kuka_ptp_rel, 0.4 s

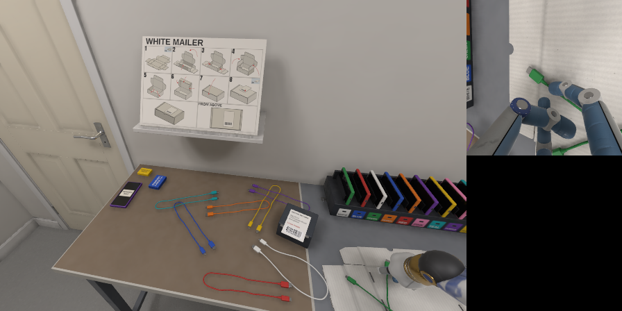R joints 105 62 80 131 81 -46 56, 417 -274 42, 44 -17 -88, -82 33 -47, 24, tips 0 28 102, 13 8 146, -14 8 146. Torso joints 530. Base. Camera 26 166 719, 79 13 -60, 17 -99 0

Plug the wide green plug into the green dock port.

PTP_REL {A1 -2.34, A2 2.29, A3 -3.21, A4 -0.60, A5 -7.06, A6 0.65, A7 4.84}
GRIP(24.0)
